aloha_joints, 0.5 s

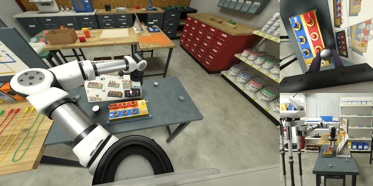R joints -54 107 91 120 80 91 24, 655 -12 139, 1 19 -98, 100 0 1, 33. Torso joints 668. Base. Head -7 50. Camera 247 -10 606, 64 -8 -76, -12 -99 0
[-0.935, 1.874, 1.581, 2.097, 1.401, 1.580, 0.419, 0.30, 0.668, 0.000, 0.000, 0.000, -0.123, 0.866]

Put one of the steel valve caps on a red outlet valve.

[-1.271, 1.841, 1.579, 2.222, 1.478, 1.554, 0.621, 0.20, 0.669, 0.000, 0.000, 0.000, -0.123, 0.866]
